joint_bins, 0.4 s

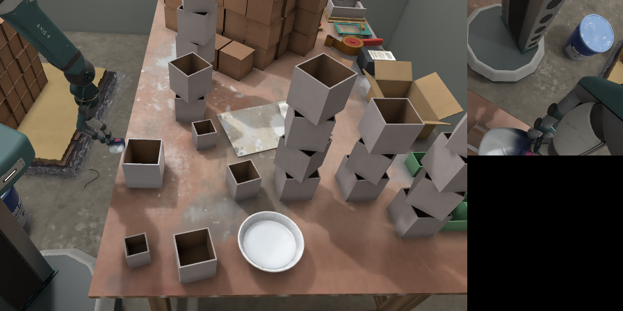R joints -79 33 122 25 -119, 173 389 918, 57 18 -80, -76 -24 -60, 0, tips 12 36 124, 23 45 124, 5 49 126. Torso joints 711. Base. Camera 780 -154 1709, -23 63 -74, 91 42 8

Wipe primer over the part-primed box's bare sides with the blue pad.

133 158 123 103 123 0 128 128 128 128 128 128 128 128 128 128 128 128 128
